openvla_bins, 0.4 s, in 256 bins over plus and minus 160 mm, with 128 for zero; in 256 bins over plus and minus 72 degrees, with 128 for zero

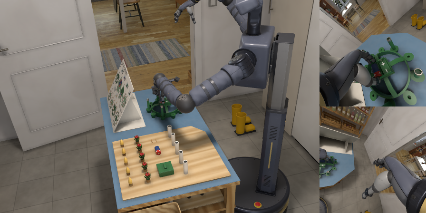R 156 -522 2057, 8 84 54, -93 -13 35, 96, tips 15 -12 123, 21 106 124, 4 106 125, -13 107 122, -28 104 102. L 14 -46 2075, 7 84 54, 15 52 -84, 56, tips 15 -11 125, 24 -82 125, 6 -83 125, -10 -41 63, -22 -41 55. Base. Camera 1161, -8 -84 -54

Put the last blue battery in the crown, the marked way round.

128 128 128 128 128 128 255 128 128 128 128 128 128 128 128 128 128 128 128 128 128 128 128 127 127 128 128 128 145 128 127 128 128 128 128 128 128 128 128 129 130 129 129 130 128 128 128
